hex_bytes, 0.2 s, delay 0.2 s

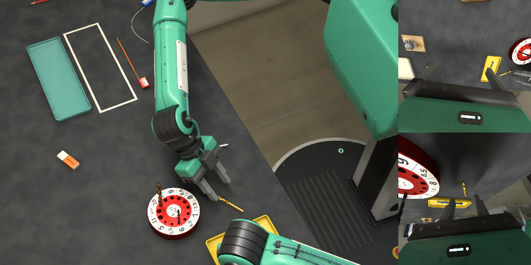R 43 1284 705, 51 79 -33, 54 1 84, 46. L 69 1142 402, 0 100 0, -34 0 94, 110. Camera 1340, 0 83 56, 100 0 0

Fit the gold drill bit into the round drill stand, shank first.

81680082E800800800A0E8007FF800800800800000
